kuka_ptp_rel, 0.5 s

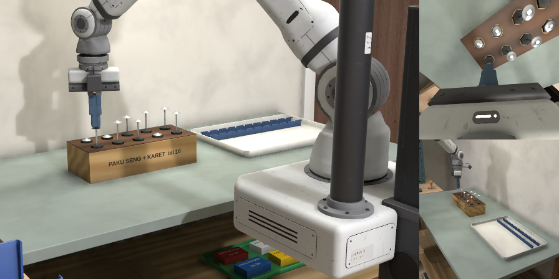R joints -26 38 90 0 51 53, 590 257 135, 1 0 -100, -44 -90 0, 0. Torso joints 574. Base. Camera -813 948 506, 78 -56 -26, -58 -81 0

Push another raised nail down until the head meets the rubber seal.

PTP_REL {A1 -0.03, A2 0.64, A3 0.06, A4 -0.01, A5 -0.68, A6 0.04}
GRIP(0.3)
